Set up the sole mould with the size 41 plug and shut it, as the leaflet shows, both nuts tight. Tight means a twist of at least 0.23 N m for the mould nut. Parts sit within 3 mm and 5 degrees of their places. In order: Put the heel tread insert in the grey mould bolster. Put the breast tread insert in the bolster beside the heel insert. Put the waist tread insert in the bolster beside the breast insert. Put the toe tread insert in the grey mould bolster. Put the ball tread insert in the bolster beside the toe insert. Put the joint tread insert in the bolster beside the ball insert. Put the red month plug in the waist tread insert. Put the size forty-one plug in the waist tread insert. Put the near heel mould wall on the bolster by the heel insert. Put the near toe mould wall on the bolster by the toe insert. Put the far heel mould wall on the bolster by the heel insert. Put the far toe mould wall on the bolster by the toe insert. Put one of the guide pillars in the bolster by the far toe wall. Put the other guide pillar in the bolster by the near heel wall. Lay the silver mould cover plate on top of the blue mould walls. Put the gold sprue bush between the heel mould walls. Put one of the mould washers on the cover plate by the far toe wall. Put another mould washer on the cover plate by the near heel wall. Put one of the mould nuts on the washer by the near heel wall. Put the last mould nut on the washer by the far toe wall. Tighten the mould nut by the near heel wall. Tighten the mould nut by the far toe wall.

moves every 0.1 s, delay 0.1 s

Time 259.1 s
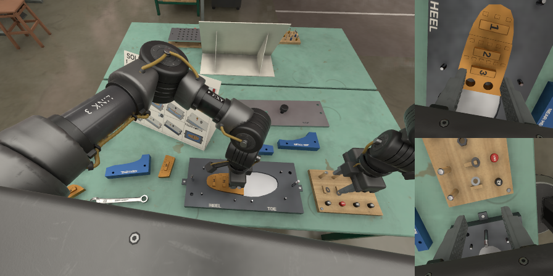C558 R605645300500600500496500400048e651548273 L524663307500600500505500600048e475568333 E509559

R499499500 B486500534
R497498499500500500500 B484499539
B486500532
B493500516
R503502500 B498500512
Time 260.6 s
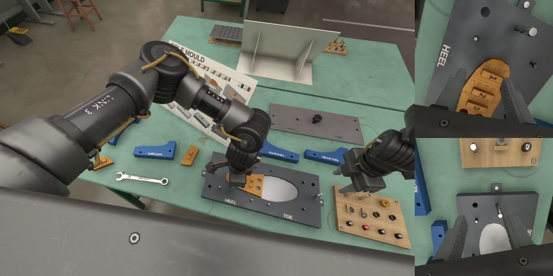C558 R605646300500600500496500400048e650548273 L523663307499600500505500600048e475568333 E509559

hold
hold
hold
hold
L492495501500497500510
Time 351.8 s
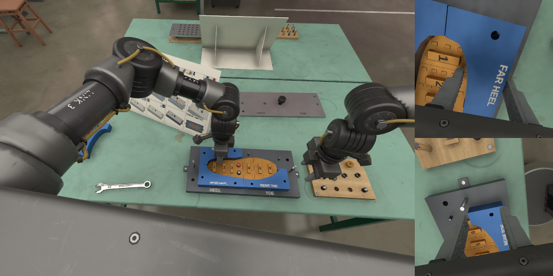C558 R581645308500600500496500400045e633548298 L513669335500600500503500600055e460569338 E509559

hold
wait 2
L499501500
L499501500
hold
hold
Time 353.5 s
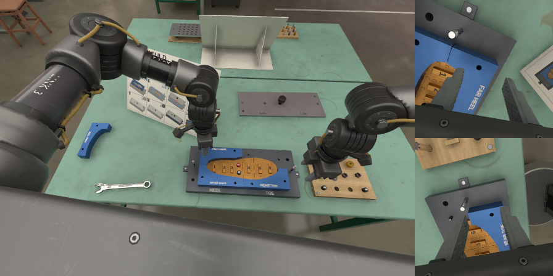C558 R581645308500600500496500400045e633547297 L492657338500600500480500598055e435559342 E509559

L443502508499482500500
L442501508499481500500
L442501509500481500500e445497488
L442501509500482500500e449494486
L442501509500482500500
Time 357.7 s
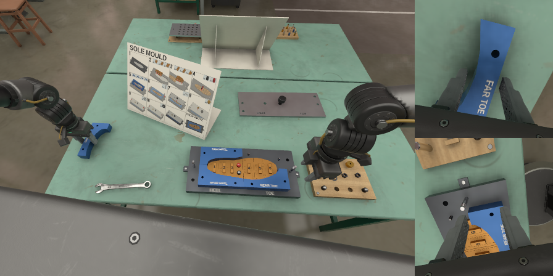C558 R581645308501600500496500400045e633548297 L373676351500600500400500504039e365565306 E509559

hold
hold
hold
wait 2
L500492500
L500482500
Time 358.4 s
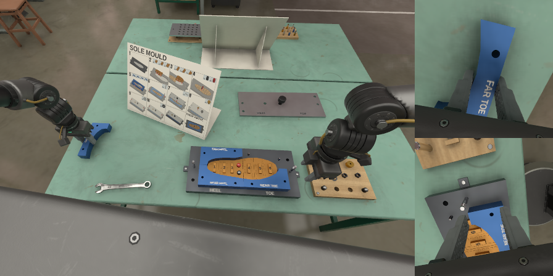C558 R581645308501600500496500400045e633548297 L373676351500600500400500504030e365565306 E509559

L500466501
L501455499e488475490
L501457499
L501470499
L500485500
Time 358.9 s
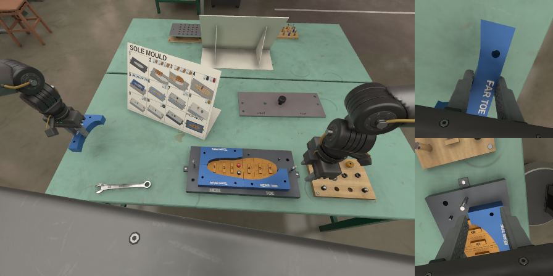C558 R581645308501600500496500400045e633547298 L373660351500600500400500504030e361557302 E509559

hold
hold
hold
L501497499501500500500
hold
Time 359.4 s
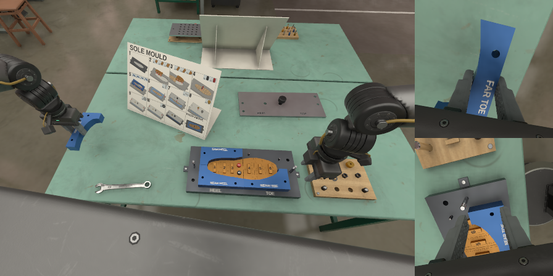C558 R581645308501600500496500400045e634547297 L373658351500600500400500504030e360555301 E509559

hold
B499500498
B498500494
B497500492
B498500493
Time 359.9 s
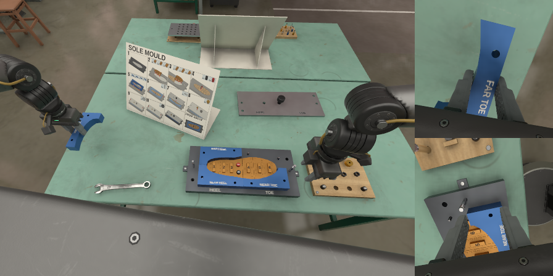C558 R581645308501600500496500400045e633547298 L373658351500600500400500504030e360555301 E509559

B500500485
B500500469
R501501500 L503499503 B500500453
R503501499 B500500447
B500500454
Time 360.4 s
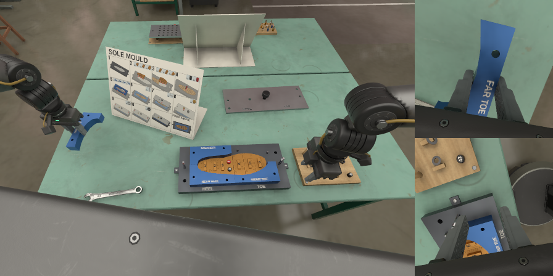C558 R582645308501600500496500400045e633547300 L374658351501600500400501504030e359555298 E509559

L501496498501500500500 B500500468
L498498498
R496498500 L495499498
L496500499
hold
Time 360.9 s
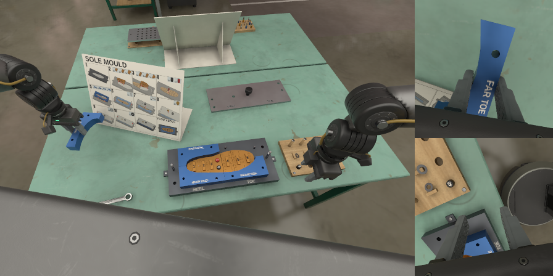C558 R581645308501600500496500400045e634548297 L373658351500600500400500504030e361555301 E509559

hold
R503501499
hold
hold
R500499499 L501498499
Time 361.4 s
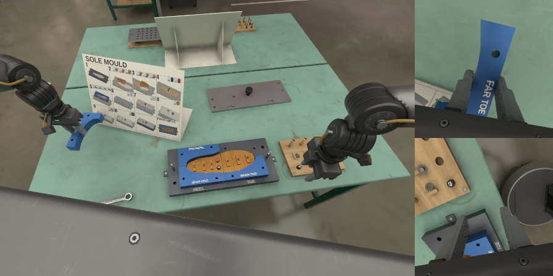C558 R581645308501600500496500400045e633548297 L373658351500600500400500504030e360555301 E509559

R505498498 L508496499501502500500
R513497496 L519494498501505500500
R523498493 L535491496500508500500
R530499491 L548489494500511500500
R527502492500500501500 L555487493501514500500
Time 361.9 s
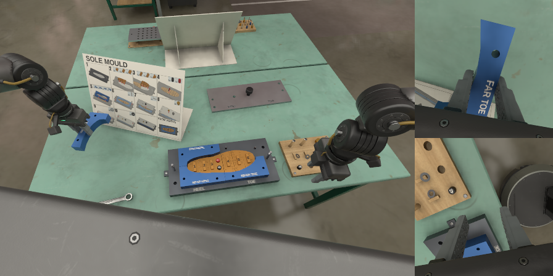C558 R589644306501600500496500400045e640547290 L385656350500600500401500514030e362555303 E509559

R519503495 L557487493501514499500e514495519
R509503497 L558488493500514499500
R503501499 L558489494500514499500
L559490493500515500500
L558491493500515500500
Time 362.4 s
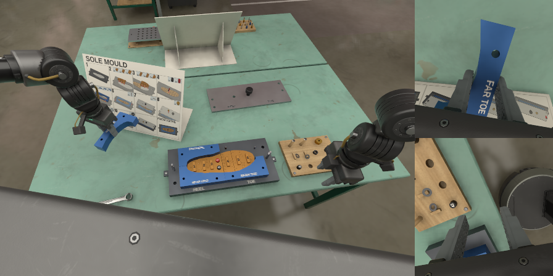C558 R594645305500600500496500400045e644548285 L414651347500600500408500539030e371553314 E509559

L558491493500515499500e533497529
L559493493500514499500e538497530
L559494493500514499500e543499530
L559495493500515500500e547501529
L559496493501515499500e548500526
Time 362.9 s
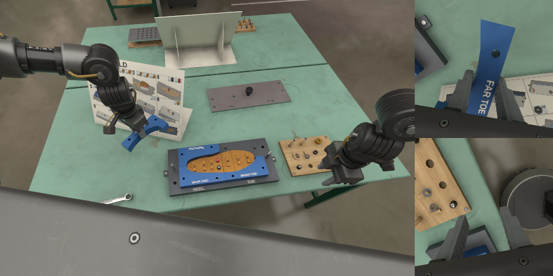C558 R594645305500600500496500400045e644548285 L440648344500600500419500558030e386553327 E509559

L559498492501514499500
L558499492500514499500
L558499493500515499500
L559501493500515499500
L558503493500514499500e558504511
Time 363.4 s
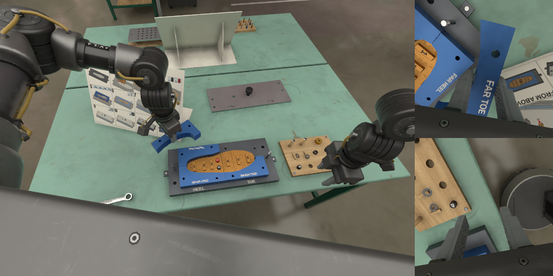C558 R594645305500600500496500400045e644548285 L472649341500600500439500579030e417555340 E509559

L559504493500514499500e560503508
L559504493501515499500
L558505493501514499500
L558506493501514499500
L557509493500514499500
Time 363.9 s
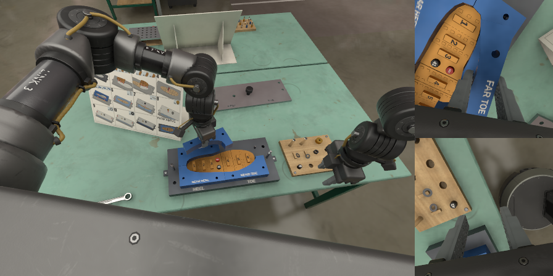C558 R594644305500600500496500400045e644547285 L502651338500600500460500592030e447557342 E509559

L556510492500514499500e557506489
L556510493500514499500
L552509494501513499500
L541508494501510499500
L527505496501507499500
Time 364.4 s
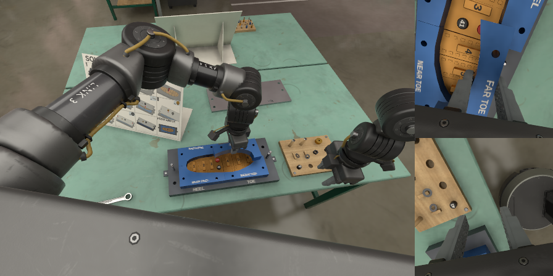C558 R594645305500600500496500400045e643547285 L528658335500600500482500598030e473562335 E509559

L512502499
hold
L499499500500500499500
hold
hold
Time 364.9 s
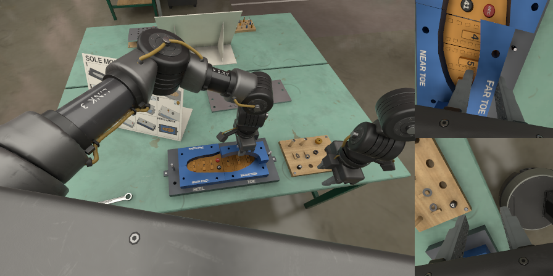C558 R594645305500600500496500400045e644547285 L531659335500600500485500599030e477562333 E509559

L499498506
L498499514
L497500523
L497502526
L498507519
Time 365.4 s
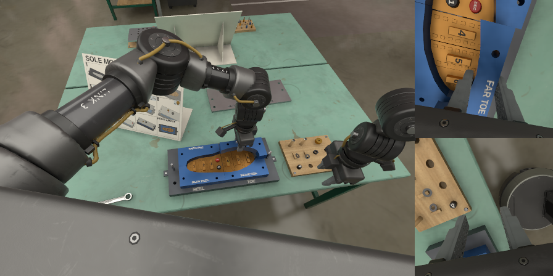C558 R594645305500600500496500400045e644547285 L530660342500600500485500599030e477563334 E509559

L499512509500501500500
L499513501
L499510498500500499500
L499508498
L499506499
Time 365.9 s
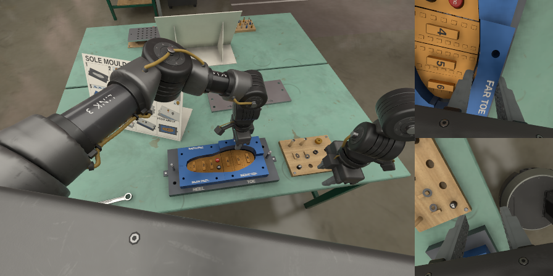C558 R594645305500600500496500400045e644547285 L530666345500600500485500599030e477567332 E509559

L499503500
hold
hold
hold
L499503499
L499507499
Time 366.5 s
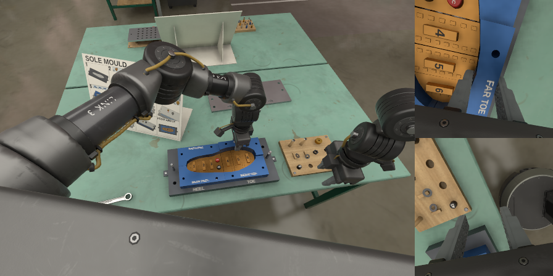C558 R594645305500600500496500400045e644547285 L529667345500600500485500599030e477568332 E509559

L499506500
L499503500500500500510
L499501500500500500508
hold
hold
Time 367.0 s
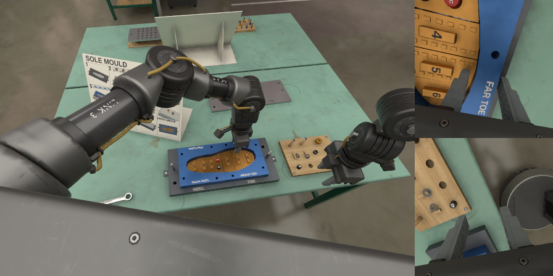C558 R594645305500600500496500400045e644547285 L529670345500600500485500599040e478570332 E509559

hold
hold
hold
hold
R498501506500499500485 L500492500e502491502
R497503514500498500500 L500483500
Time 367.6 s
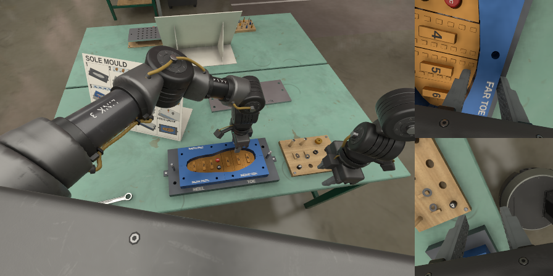C558 R594645305500600500496500400045e644548285 L529670345500600500485500599038e478570332 E509559

R495506527500497500500 L498473500
R494509538500496500500e483503523 L492469500
R492510547500495500500e478503527 L478474501
R491510549500494500500e475503528 L463484503
R490510549501494500500 L452490503
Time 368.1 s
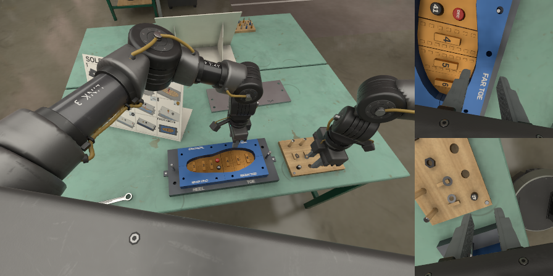C558 R590650325500600499504499400030e634549297 L521657345500600500485500599038e468560338 E509559

R490510549501494499500 L447490503
R492512547501494499500 L444490502
R493512543501495500500 L443490502
R495511533501496500500 L443491502e447488506
R496508521 L443491503e449487503
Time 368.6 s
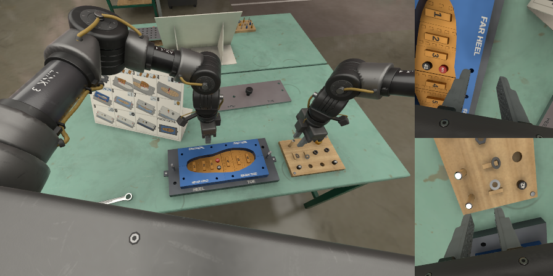C558 R586655346500600500514500401030e621554308 L494652346501600500485500599038e440555343 E509559

R498503509500499500500 L444491503e448488499
R500500503 L443491502
L443491502
L444491502
L446491503
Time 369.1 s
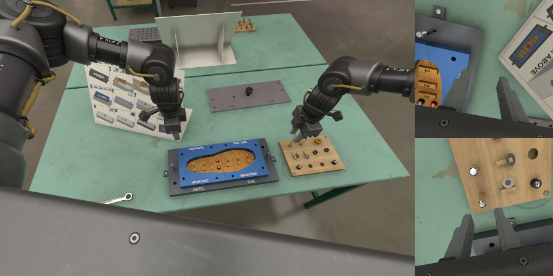C558 R586657349500600500515500401030e618555309 L469649347501600500485500599038e418551341 E509559

L449492503e454488485
L460494502
L473495501
L487498500
L496499500500500501500
